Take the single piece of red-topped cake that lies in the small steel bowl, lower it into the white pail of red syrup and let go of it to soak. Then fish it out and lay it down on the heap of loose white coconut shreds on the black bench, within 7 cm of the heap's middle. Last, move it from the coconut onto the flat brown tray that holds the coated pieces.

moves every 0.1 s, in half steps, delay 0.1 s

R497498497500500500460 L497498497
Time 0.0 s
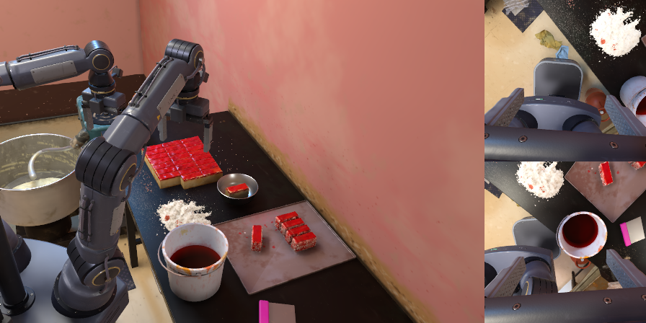C535 R472651485500600500594500466110e441623419 L412671523500600500594500466110e341624492

R499504502500502500460
R505512512500504500460
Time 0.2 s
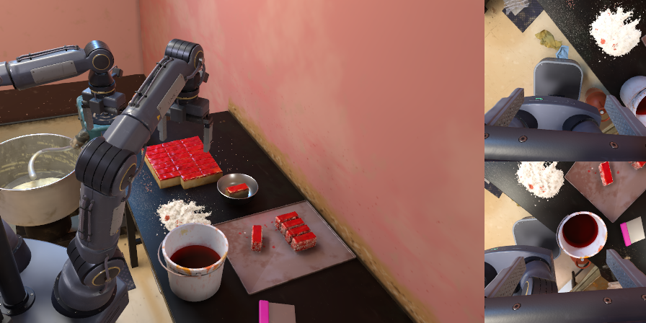C535 R472651485500600500594500466110e441623419 L412671523500600500594500466110e341624492

R513528529500508500500 L498500499
R520546545500514500462
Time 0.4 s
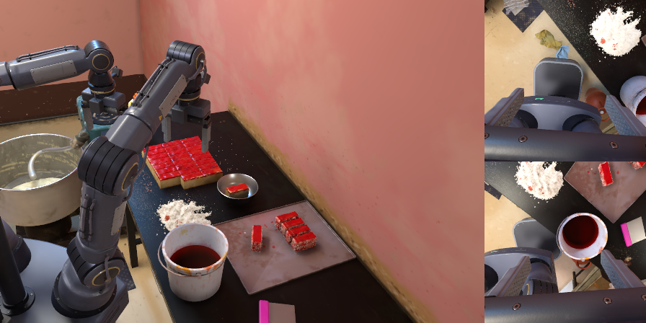C535 R473653487500600500593500464088e442623420 L412671523500600500594500466110e341624492

R525562557500518500500
R529568565501518498500
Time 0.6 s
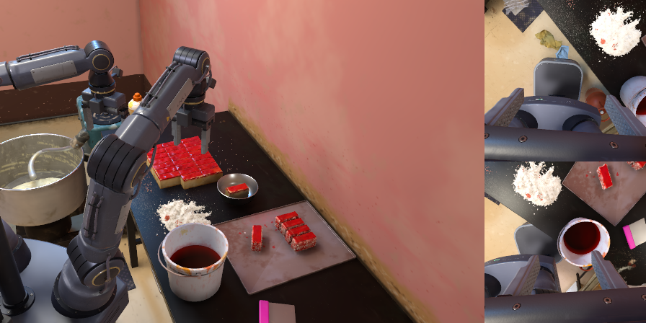C535 R476659492500600500591500459066e446624423 L412671523500600500594500466110e341624492

R531570567501520498500
R531568567502520501500
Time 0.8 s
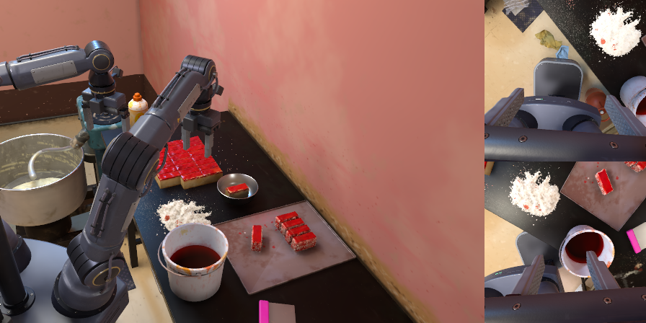C535 R479667500500600499588500452057e451625427 L412671523500600500594500466110e341624492

R531570567502520501500
R531568567501520498500
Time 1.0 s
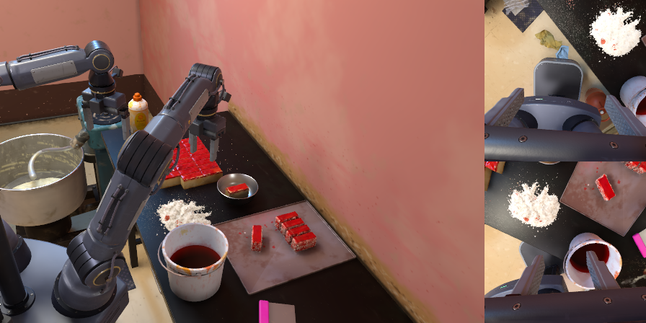C535 R483675507499600500584500445057e457627433 L412671523500600500594500466110e341624492

R532570570501520498500
R533570568502520499500
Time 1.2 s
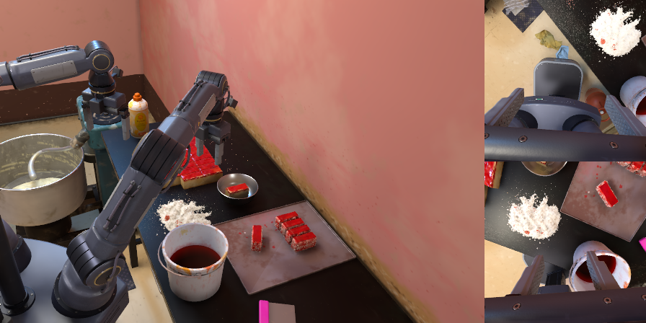C535 R487683515500600499579500439057e463630439 L412671523500600500594500466110e341624492

R531570567502520501500
R531568567500520500500
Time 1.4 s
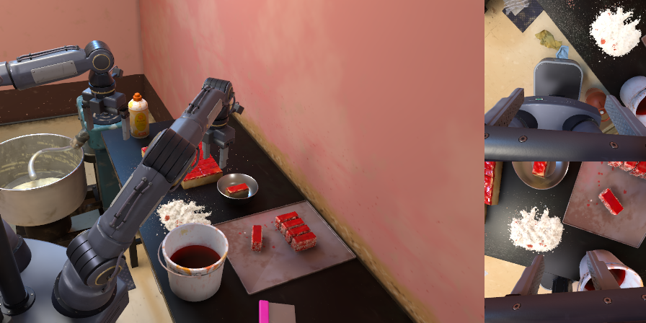C535 R491691523500600500574500433057e468633446 L412671523500600500594500466110e341624492

R532570570501520498500
R532570570502520499500e534552568
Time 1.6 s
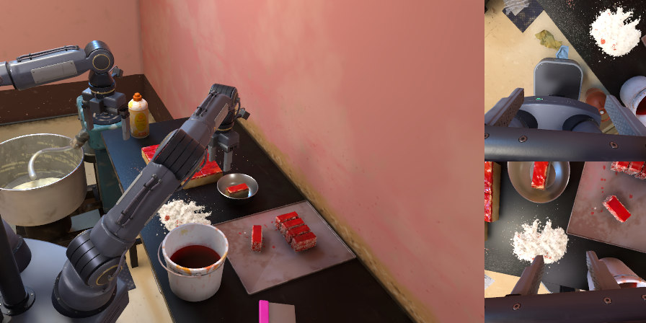C535 R494699530499600499569500428057e472638453 L412671523500600500594500466110e341624492

R533570568502520499500
R533568566501520498500
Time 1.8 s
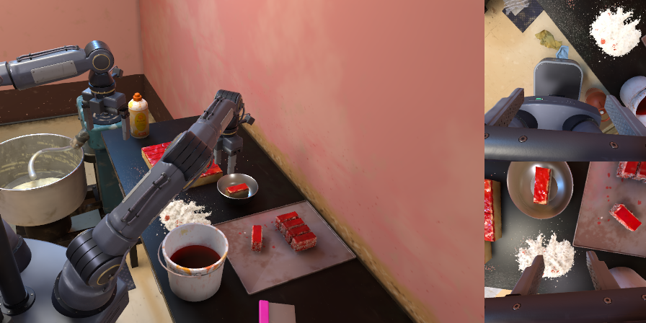C535 R498707538499600500563500422057e475643461 L412671523500600500594500466110e341624492

R530568569501520498500
R530570569502520499500 L496498499
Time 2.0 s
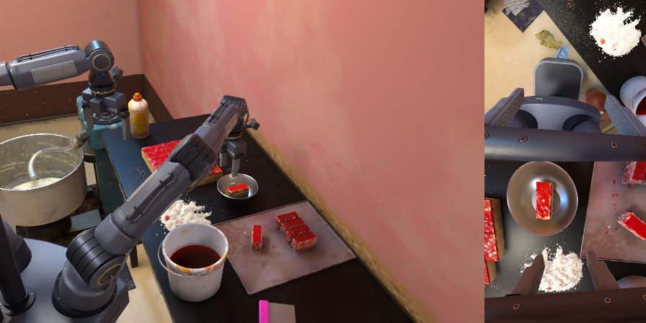C535 R502715546500600499557499418057e478650469 L412671523500600500594500466110e341624492

R531566565502520499500
R528562560500518500500
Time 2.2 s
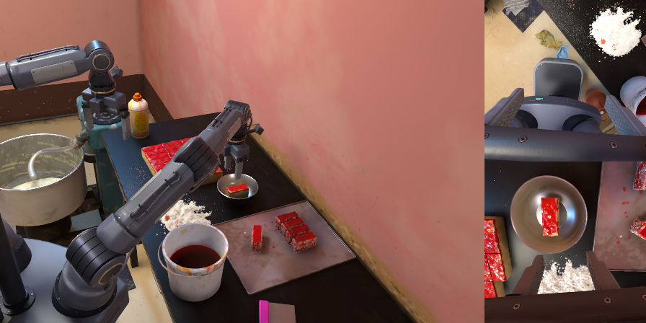C535 R506723553500600500550500414057e479657477 L412671523500600500594500466110e341624492

R522548546500514500500
R514530531501510498500
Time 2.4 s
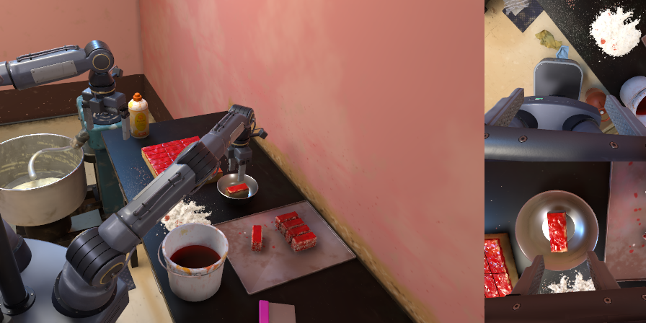C535 R509730560499600499545500411057e479666486 L412671523500600500594500466110e341624492

R506512514
hold
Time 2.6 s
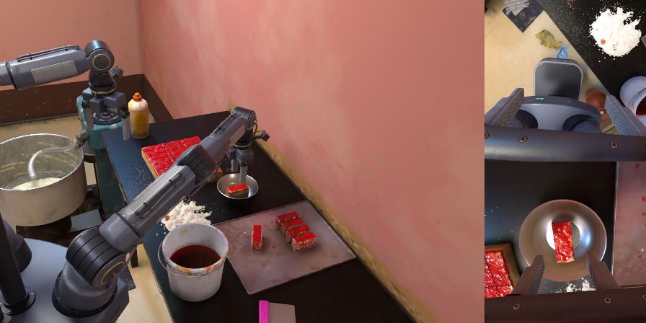C535 R510733562500600499542499409057e478671491 L412671523500600500594500466110e341624492

hold
hold
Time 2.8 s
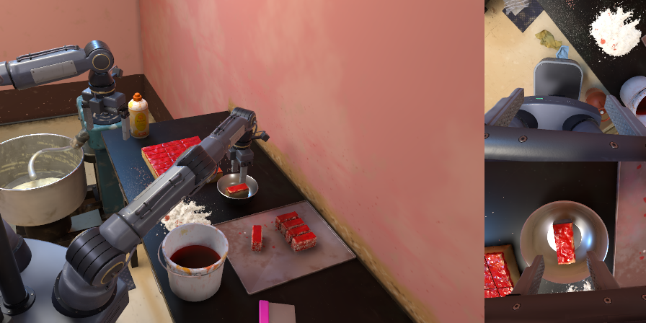C535 R510733563500600499542499409057e477672492 L412671523500600500594500466110e341624492

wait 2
R496494499
hold
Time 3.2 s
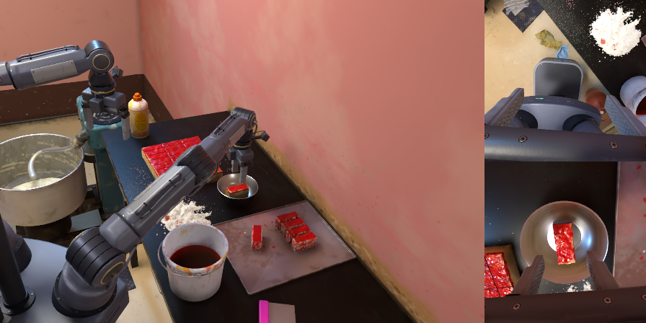C535 R510733563500600500542499409057e477672491 L412671523500600500594500466110e341624492

R497496497
R497498497
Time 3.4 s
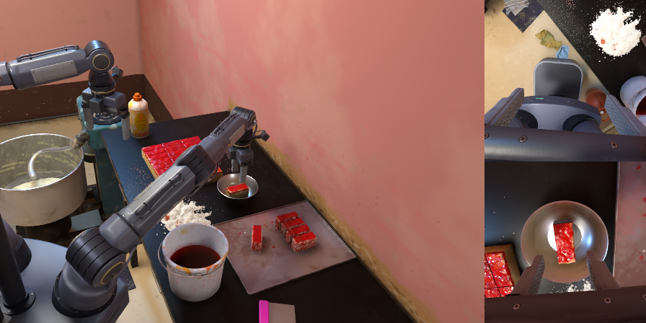C535 R510732563500600500542500409057e477672491 L412671523500600500594500466110e341624492

hold
R496502499500500500497
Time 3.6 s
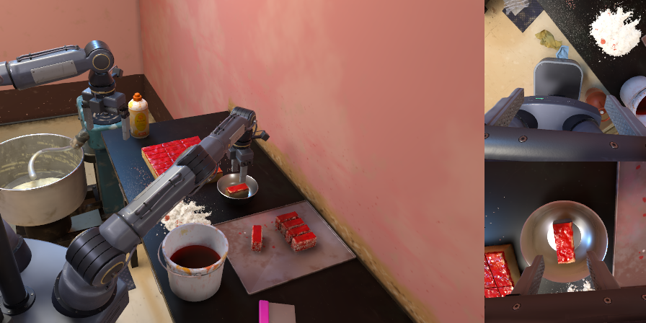C535 R510732563500600500542500409057e477672491 L412671523500600500594500466110e341624492

R496512499500500500496
R499526498
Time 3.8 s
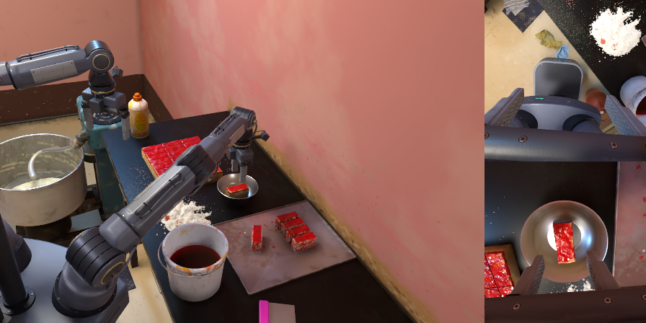C535 R510733563500600500542500409057e477672491 L412671523500600500594500466110e341624492

R499542498
R499554498502498501497
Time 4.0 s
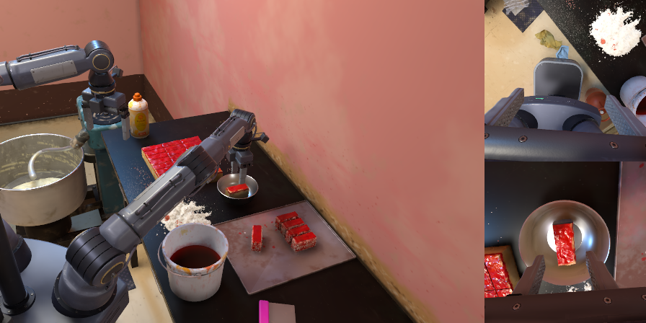C535 R510736563500600499542500409053e478673491 L412671523500600500594500466110e341624492

R498558499
R499558498500498500497
